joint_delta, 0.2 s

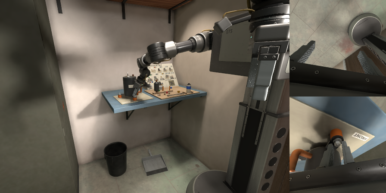R joints 81 -8 103 97 58 -31 -136, 528 -544 58, 36 -27 -89, 59 81 -1, 22. L joints 135 44 -126 133 -67 21 -53, 401 300 283, 0 -1 -100, -73 -69 0, 110. Torso joints 797. Base. Camera 716 525 356, -24 -93 -28, -97 25 -3

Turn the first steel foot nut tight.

R494534491489573458350478 L500501499500500500499500 B500500500
